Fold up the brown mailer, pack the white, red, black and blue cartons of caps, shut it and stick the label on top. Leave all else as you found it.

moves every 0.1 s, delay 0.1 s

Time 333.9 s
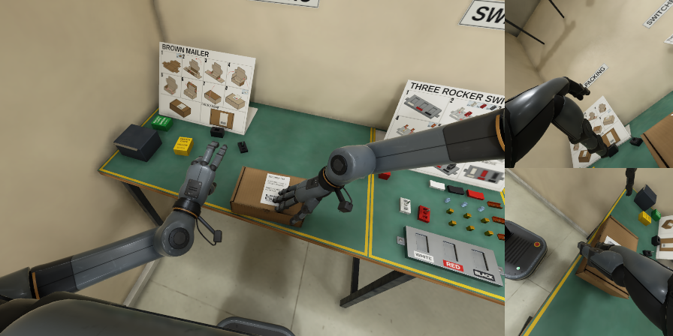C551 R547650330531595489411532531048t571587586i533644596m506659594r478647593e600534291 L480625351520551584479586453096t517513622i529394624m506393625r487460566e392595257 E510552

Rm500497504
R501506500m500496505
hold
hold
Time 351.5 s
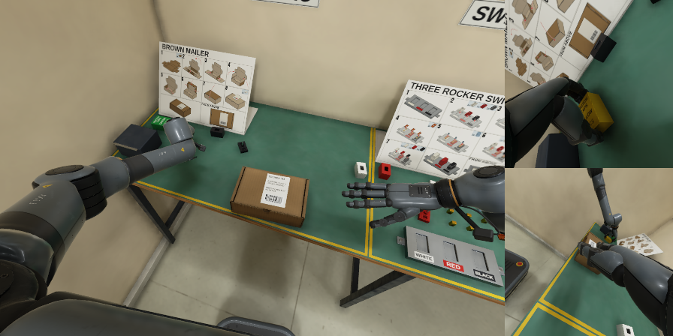C552 R588636319487599505407486533047t571587586i533644596m506657597r478648593e630542242 L437667413460591507483500401065t517494624i527412625m506412625r487458557e423588307 E510552

hold
L499496496500503500500
L498492492500505500500
L495493487500507500500
L495496483500510500500
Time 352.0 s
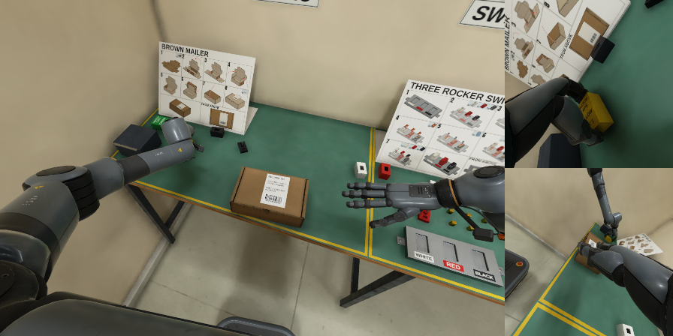C552 R588636319487599505407486533047t571587586i533644596m506657597r478648593e630542242 L436665411460591509480500402065t517494624i527412625m506412625r487458557e419587306 E510552

L495500482500510500500
L496503485500509500500
L498507491499506500500
L499509495499503500500
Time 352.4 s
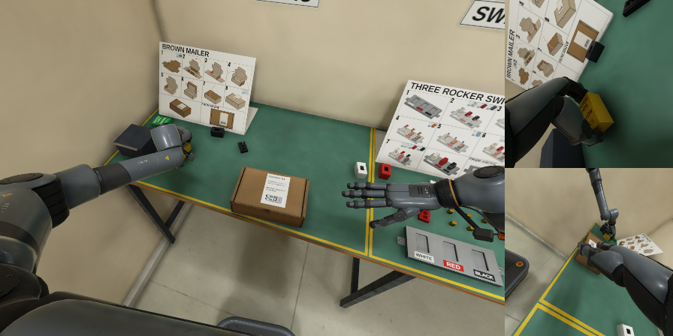C551 R588636320487599505407486533047t571587586i533644596m506657597r478648593e630542242 L435665404462591514466501406065t517494624i527412625m506412625r487458557e409585300 E510552

L500506498
hold
hold
L500503500
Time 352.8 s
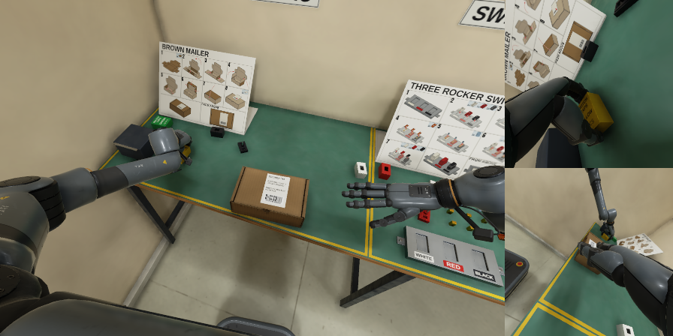C551 R588636320487599505407486533047t571587586i533644596m506657597r478648593e630542242 L434667403462591515464500407065t517494624i527412625m506412625r487458557e409585300 E510552

L500504500
L500504500
hold
hold
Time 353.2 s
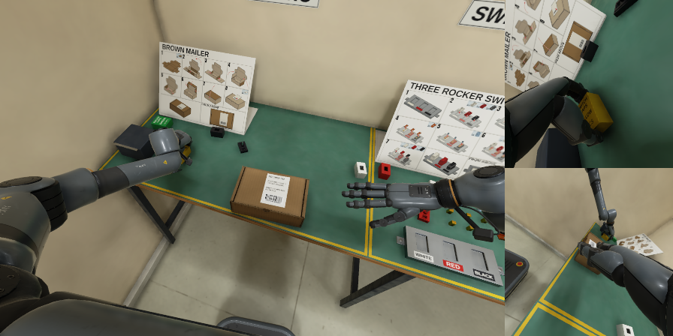C551 R588636320487599505407486533047t571587586i533644596m506657597r478648593e630542243 L434668404462591515464500407065t516494624i527413625m506413624r487458557e409586300 E510552

L500501501
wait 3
L500500500
hold
hold
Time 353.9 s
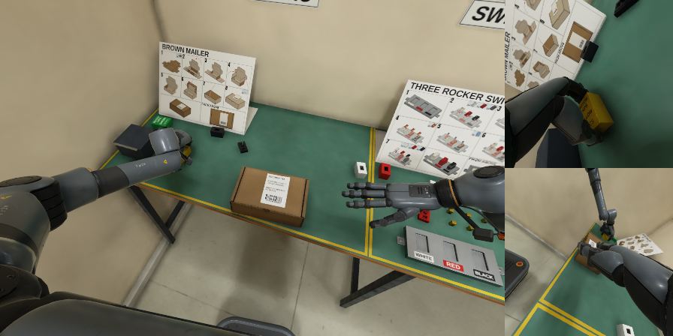C551 R588636320487599505407486533047t571587586i533644596m506657597r478648593e630542242 L435667403462591515464500407065t517494624i527413625m506413625r487458557e409586300 E510552

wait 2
Lt501494500i500502500m500503500
Lt499500500i500501500m500501500
Lt500501500i500499500m500499500
Lt500501500i500498500m500498500
Lt500502500i500497500m500497500
Lt500502500i500497500m500497500
Lt500508500i501492500m500492500r500501504
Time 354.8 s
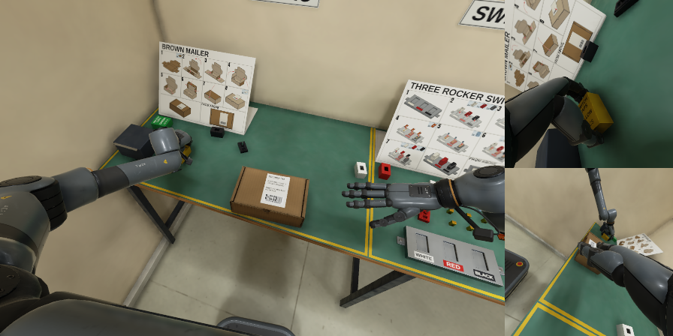C552 R588636319487599505407486533047t571587586i533644596m506657597r478648593e630542242 L435667403462591514464500407071t516497623i528410625m506410625r487458557e409586300 E510552

Lt501512500i501488500m500488500r500502506
Lt501513499i501487499m500486500r500502506
Lt501509498r500501505
Lr500500504
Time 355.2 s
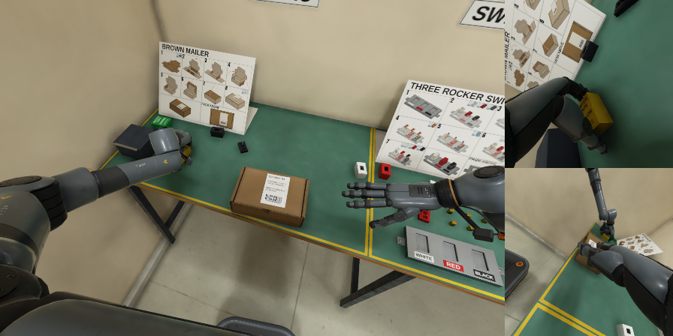C552 R588636319487599505407486533047t571587586i533644596m506657597r478648593e630542242 L435667403462591514464500407096t517510623i529395624m506396625r487460563e409586300 E510552

hold
hold
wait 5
L500498500
L500494499
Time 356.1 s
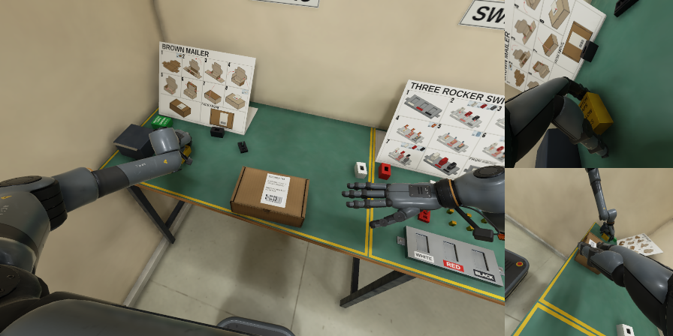C552 R588636319487599505407486533047t571587586i533644596m506657597r478648593e630542242 L435667403462591514464500407096t517513622i529395624m506393625r487460566e409586300 E510552

L500486499
L500476499
L500468499
L501464496
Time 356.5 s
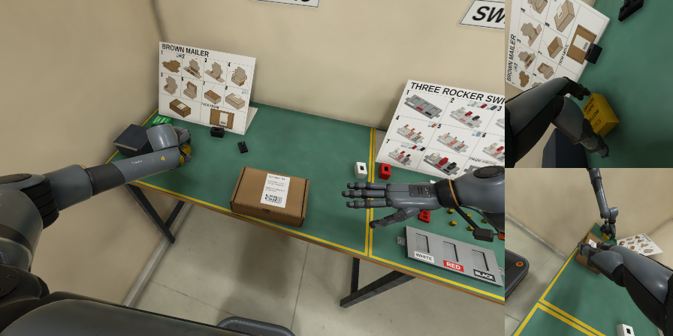C552 R588636319487599505407486533047t571587586i533644596m506657597r478648593e630542242 L434662403462591515464500407096t517513622i529395624m506393625r487460566e406583299 E510552

L504465488
L507468477
L510472468500500500500e477479484
L512473462
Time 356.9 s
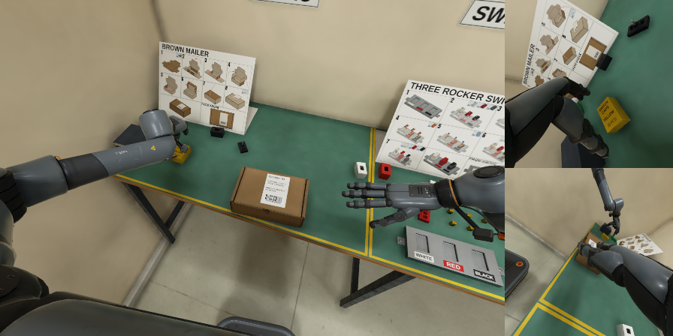C552 R588636319487599505407486533047t571587586i533644596m506657597r478648593e630542242 L436647398462591515464500407096t517513622i529395624m506393625r487460566e398575296 E510552

L513473459
L514474458
L514475457
L513474458
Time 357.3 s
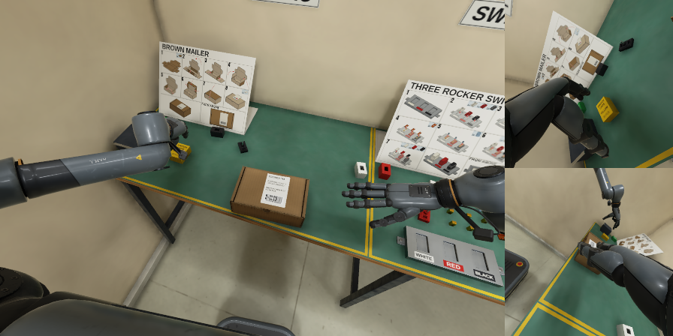C552 R588636320487599505407486533047t571587586i533644596m506657597r478648593e630542242 L441635380462591515463500407096t517513622i529395624m506393625r487460566e389566288 E510552

L510480467
L505491484
hold
hold
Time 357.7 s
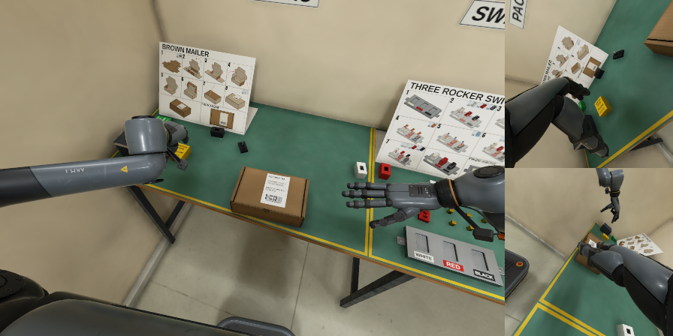C551 R588636320487599505407486533047t571587586i533644596m506657597r478648593e630542243 L445627367462591515464500407096t517513622i529395624m506393625r487460566e385559284 E510552

hold
hold
hold
hold
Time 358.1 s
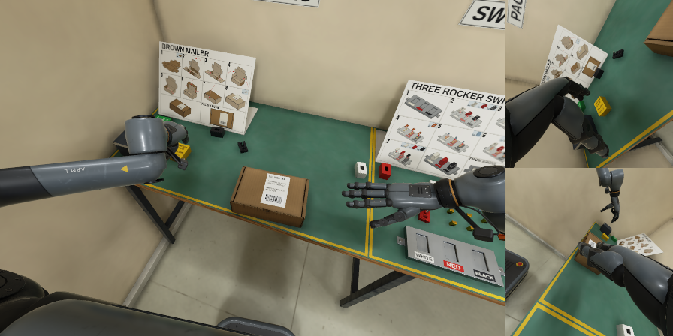C552 R588636319487599505407486533047t571587586i533644596m506657597r478648593e630542242 L445627367462591515464500407096t517513622i529395624m506393625r487460566e385559283 E510552

hold
hold
hold
hold
